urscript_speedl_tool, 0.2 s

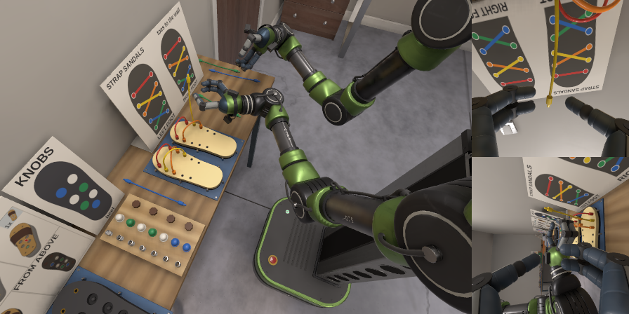R 26 534 651, -70 17 -69, -1 97 25, 26, tips 0 -22 129, 12 21 131, -12 22 130. L -104 580 565, -92 -4 39, -37 -26 -89, 40, tips 0 29 129, 12 -28 131, -12 -28 130. Base. Camera 1586, 3 87 49, 100 -3 0

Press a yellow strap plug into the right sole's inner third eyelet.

speedl(in_tool([0.009, -0.038, -0.050, 0.25, -0.19, 0.30]), a=5) # right
rq_move(200) # right
set_thumb([0.000, 0.000, 0.000]) # right
set_index([0.000, 0.000, 0.000]) # right
set_middle([0.000, 0.000, 0.000]) # right
speedl(in_tool([0.001, -0.004, 0.003, 0.00, 0.00, 0.00]), a=5) # left
rq_move(174) # left
set_thumb([0.000, 0.000, 0.000]) # left
set_index([0.000, 0.000, 0.000]) # left
set_middle([0.000, 0.000, 0.000]) # left
set_base([0.000, 0.000, 0.00])
